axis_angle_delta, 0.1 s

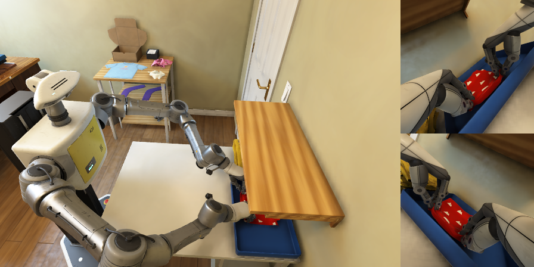R 816 -123 816, 32 18 -93, 88 30 36, 0, tips 17 44 133, 27 57 136, 7 58 134, -11 56 131. L 811 10 817, 32 -18 -93, -88 30 -36, 0, tips 18 -49 133, 27 -60 137, 6 -59 134, -11 -56 131. Base. Camera 625 -611 1697, -4 75 -65, 100 8 4

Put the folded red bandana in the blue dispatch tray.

right position: 0.0 -0.1 0.0; rotation: 0.74 -0.36 0.57 0.1; gripper: 2.2; thumb: -0.3 -1.3 0.0; index: -0.1 1.5 -0.1; middle: 0.0 1.3 0.1; ring: 0.0 1.3 0.0
left position: 0.0 0.0 0.0; rotation: 0.45 0.36 0.82 0.1; gripper: 2.2; thumb: -0.3 1.9 0.1; index: -0.2 -1.3 -0.1; middle: 0.0 -1.1 0.1; ring: 0.0 -1.1 0.0
base: 0.0 0.0 0.0
